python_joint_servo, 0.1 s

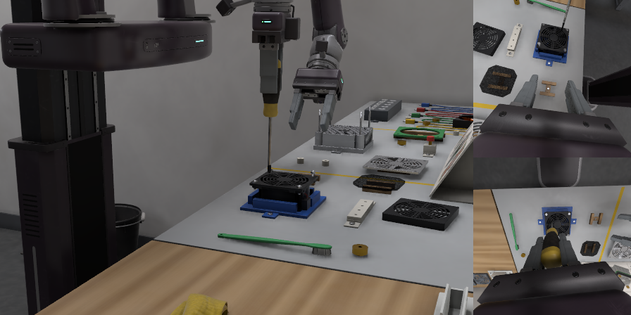R joints -21 13 33 108 0 27 12, 362 -71 1041, -1 0 -100, -16 99 0, 30. L joints 16 32 50 89 66 45 11, 372 127 942, 1 -67 -74, -100 0 -1, 55. Torso joints 827. Base. Camera 731 -1068 1163, -39 89 -23, 92 40 0
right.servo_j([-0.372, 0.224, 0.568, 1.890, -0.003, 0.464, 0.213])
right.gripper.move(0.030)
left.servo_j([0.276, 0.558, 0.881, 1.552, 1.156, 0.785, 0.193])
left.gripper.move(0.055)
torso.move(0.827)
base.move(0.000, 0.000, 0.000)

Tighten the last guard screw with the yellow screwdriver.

right.servo_j([-0.389, 0.256, 0.553, 1.848, 0.000, 0.490, -0.252])
right.gripper.move(0.000)
